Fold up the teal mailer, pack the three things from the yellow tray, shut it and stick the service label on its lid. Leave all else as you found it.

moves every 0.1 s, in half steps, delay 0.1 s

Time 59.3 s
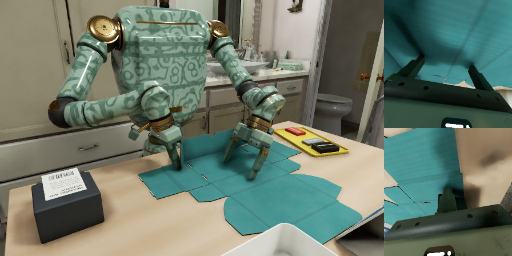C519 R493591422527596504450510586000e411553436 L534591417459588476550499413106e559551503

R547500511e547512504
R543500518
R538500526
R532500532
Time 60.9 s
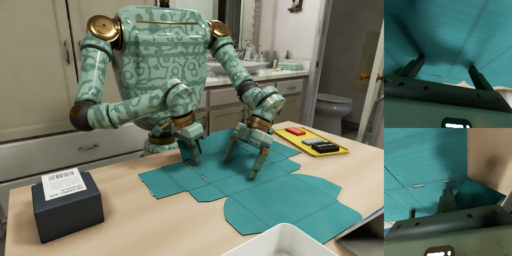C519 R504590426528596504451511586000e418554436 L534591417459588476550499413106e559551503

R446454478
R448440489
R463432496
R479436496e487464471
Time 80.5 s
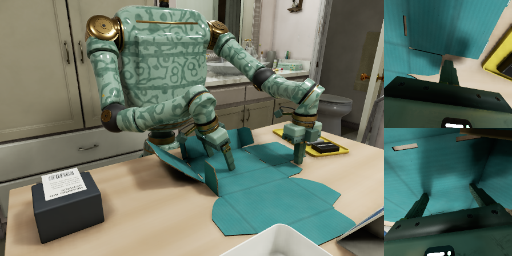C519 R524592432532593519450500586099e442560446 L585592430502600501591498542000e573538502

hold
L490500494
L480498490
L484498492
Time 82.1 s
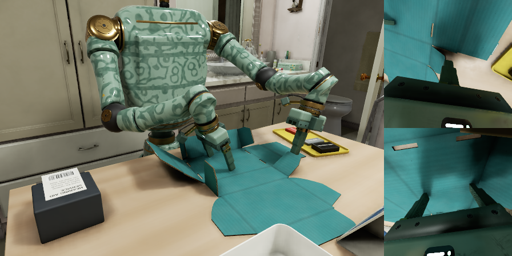C519 R524592432532593519450500586099e442560446 L578581428474596487587529540000e577537504

L456486480501500498500
L453496478
L451506476501502498500
L451518476
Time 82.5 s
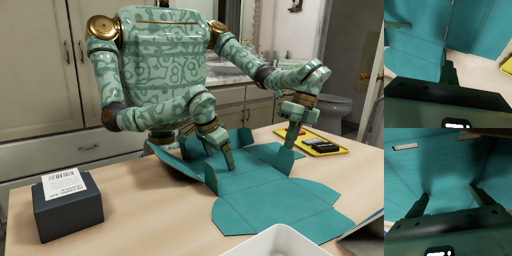C519 R524592432532593519450500586099e442559446 L570575424475596488587528540000e574536501

L453530478504500498500
L457522478503500495500
L459522479503500492500
L464528482503500492500
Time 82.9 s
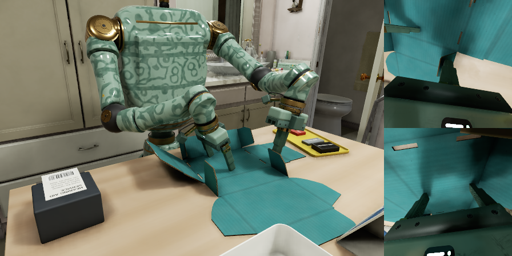C519 R524592432532593519450500586099e442560446 L560580419478597490588524540000e568537496

L469534485503500492500
L479536489507500485500
L486536492511500479500
L493530493509500478500
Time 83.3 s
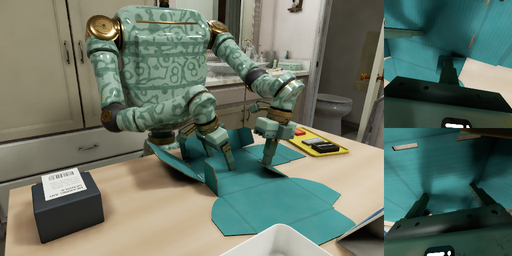C519 R524592432532593519450500586099e442560446 L554588416489599495590512541000e561536491

L498524496506500483500
hold
L503506499500500500500
L504488500495500511500
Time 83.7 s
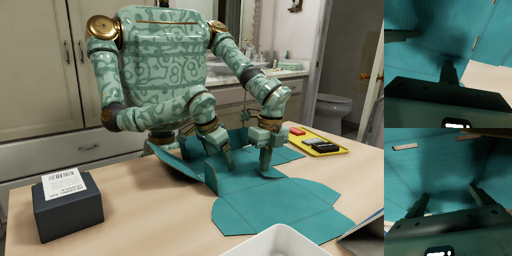C519 R524592432532593519450500586099e442560446 L554590416497600498591503542000e559536490

L510468504493500519500
L525450509495500516500
L538450514
L551460520
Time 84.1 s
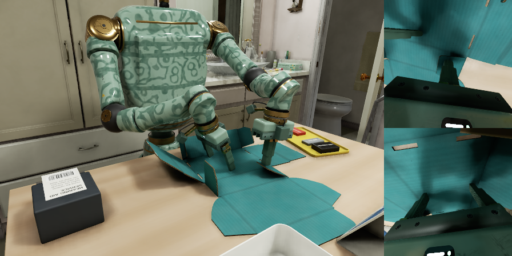C519 R524592432532593519450500586099e442560446 L557583418488599494590513541000e565536493

L560474525500500500500
L562490525
L558504524
L549508531
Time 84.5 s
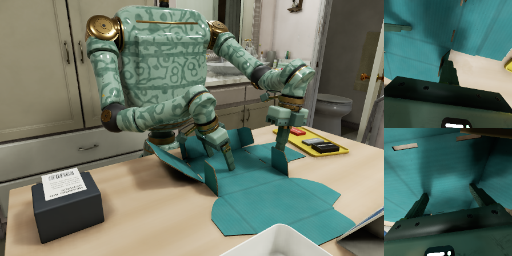C519 R524592432532593519450500586099e442560446 L569578423488599494590514541000e573535499

L545508542
L556508566
L570512591501500498500
L567522608504500493500e549528599
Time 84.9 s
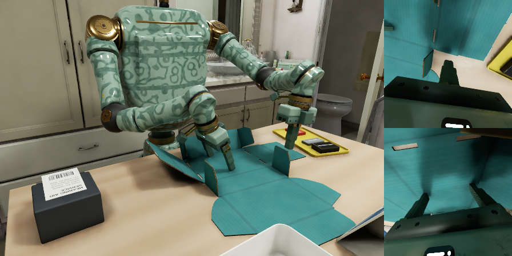C519 R524592432532593519450500586099e442560446 L579579435488599494590513541000e582539512

L556530615507500488500e540526603
L538536609510500485500
L527538597511500483500
L516540564507500488500
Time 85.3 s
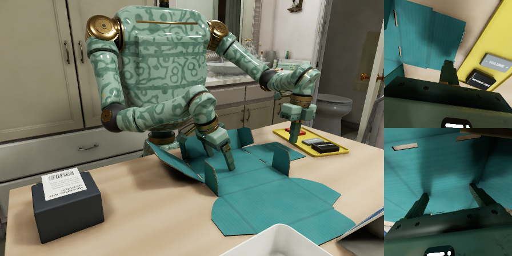C519 R524592432532593519450500586099e442560446 L589585458497600498591503542000e588543533

L507538530504500493500
L504530509
L502522501
hold
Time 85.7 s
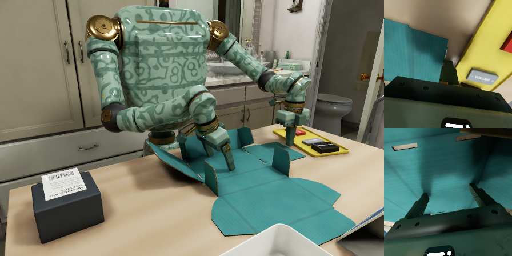C519 R524592432532593519450500586099e442560446 L591592464502600500591498542000e587545536

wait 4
L502504497
hold
hold
L504502490501506503500
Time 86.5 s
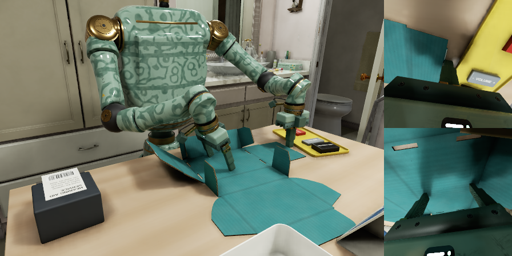C519 R524592432532593519450500586099e442560446 L591593464502600501591498542000e587546536

L506500483500510504500
L502500482498508503500
L496500488
hold
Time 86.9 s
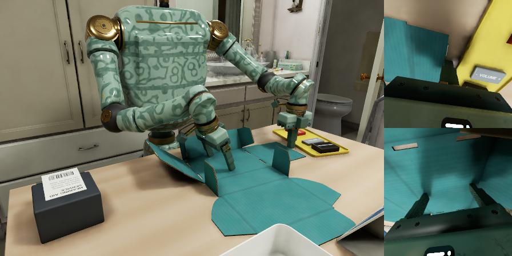C519 R524592432532593519450500586099e442560446 L591593462500600500593500537000e587546534

L496500495497500498500
L496500495483500494500
L496496495464500489500e492526561
L493492496455498489500
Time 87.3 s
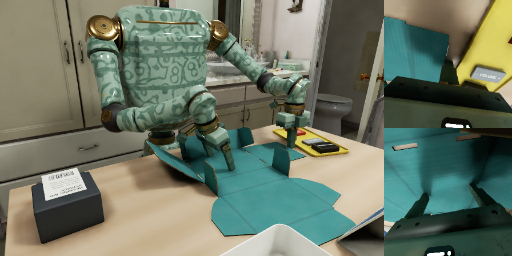C519 R524592431532593519450500586099e442560446 L591592462506599488593499537000e586548540

L492488497455494493500
L490480496465494511500
L489474495476494530500
L485466493486498545500
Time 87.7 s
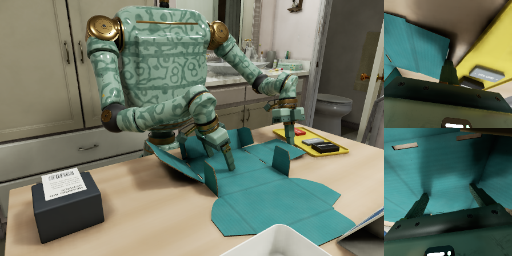C519 R524592431532593519450500586099e442560446 L590588461502593464590514541000e586550553

L482460491489502555500
L475450487492506559500
L470444484497508557500
L462442481502510546500
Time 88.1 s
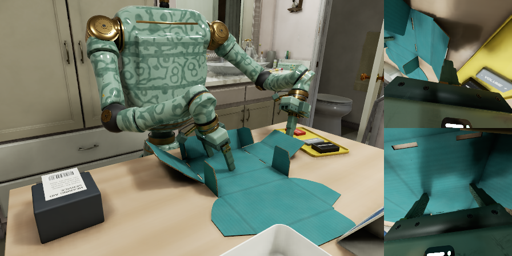C519 R524592431532593519450500586099e442560446 L586578460466585459579549536000e589545551

L455440477506512532500
L446442473514512511500e513476445
L440444472520510494500e513468430
L430452468527510479500e511458415
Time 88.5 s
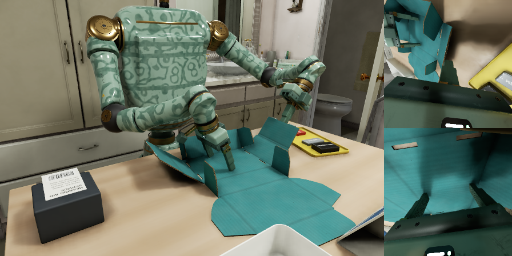C519 R524592431532593519450500586099e442560446 L575566455454584471577554535000e593540540

L423460464530508467500e505448397
L417472460528504459500e493446387
L415482459523500455500e478450387
L433494468515500465500
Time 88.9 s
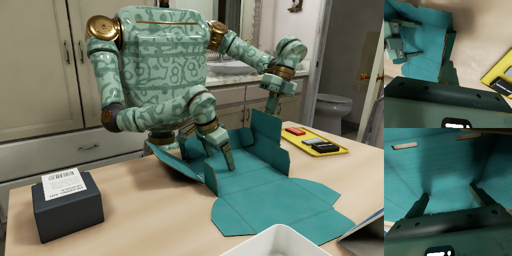C519 R524592431532593519450500586099e442560446 L558559447479597490589523540000e592529518

L464502482508500479500
L521506508501500503500
L571508530492500521500
L597518542489498526500e531534597
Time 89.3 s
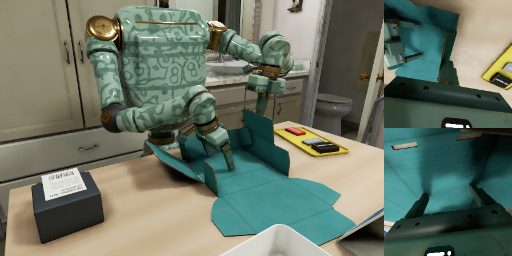C519 R524592431532593519450500586099e442560446 L563560449479597490589523540000e592528518

L600530544491500522500e521532591
L592536538e512522571
L577530532498500503500e509510550
L558502524e511494531
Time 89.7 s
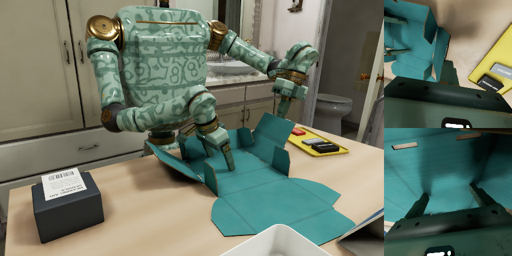C519 R524592431532593519450500586099e442560446 L578566456472595487587531539000e596532534

L542476517
L524476508
L509490501
hold
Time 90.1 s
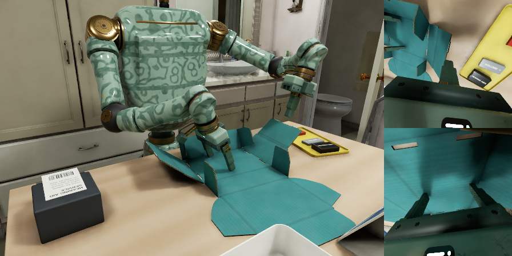C519 R524592431532593519450500586099e442560446 L584562459472595487587531539000e598530536

hold
L499494487500518493511
L497484475500540486533
L495472459498564477500
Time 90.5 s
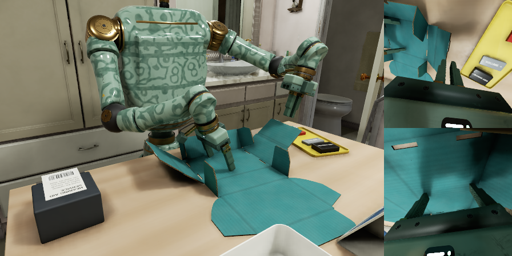C519 R524592431532593519450500586099e442560446 L583561456475596490593526527033e597528531

L495466447497580470516
L490472437497582470500e468484412
L481488429497572475506e459492415
L468520416498548485500
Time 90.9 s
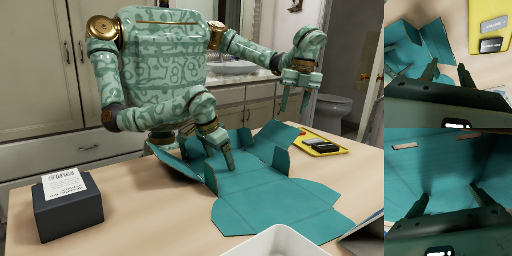C519 R524592431532593519450500586099e442560446 L581555444492600498596507473055e592524514

L458548405497536493525
L453566414497550501500
L454568426495574504526
L460568440494586506500
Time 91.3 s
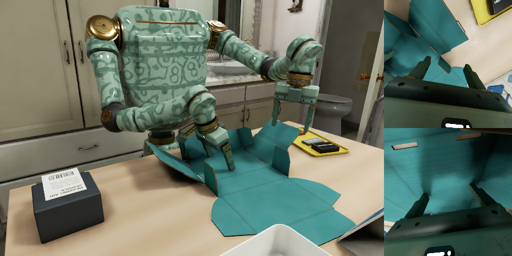C519 R524592431532593519450500586099e442559446 L572566426493600499578505437105e575530497

L464570452496584507505
L474572474497560505500
L483570494497532501500
L491560506497510501500
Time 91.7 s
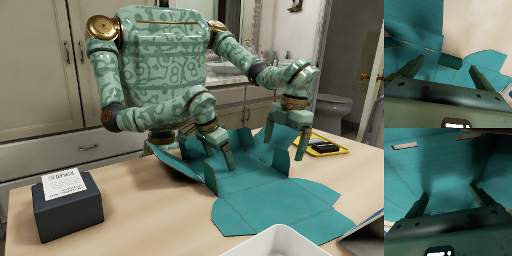C519 R524592431532593519450500586099e442559446 L565582421490600502542506409110e565532491

L495544508497502501500
L497522512
L496506514502500501500
L498492511
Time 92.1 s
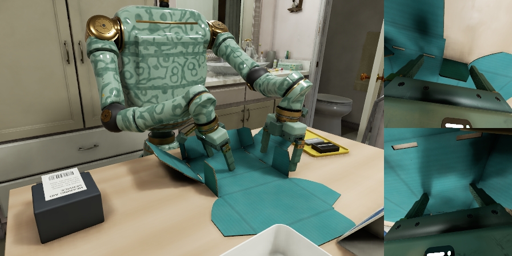C519 R524592431532593519450500586099e442559446 L564585423490599501541505409110e566536494

L497484508503500502500
L495478511508500503500
L495472516510500504500
L492466521511500505500
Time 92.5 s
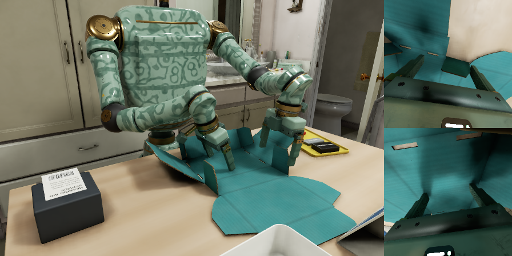C519 R524592431532593520449500586099e442559446 L564580425489599504541508409110e567535494

L489464529513500506500
L485462535516500508500
L482464543516498508500e539474510
L479474548512498507500e550474522
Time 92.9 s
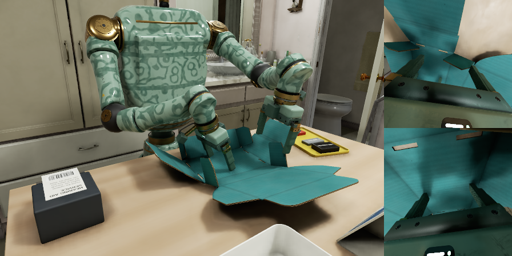C519 R524592432532593520449500586099e442559446 L561572431485598512541517410110e572532496

L478484554510498506500e551482532
L478496554e541492533
L479504553508500503500e532500532
L482508548e521506527
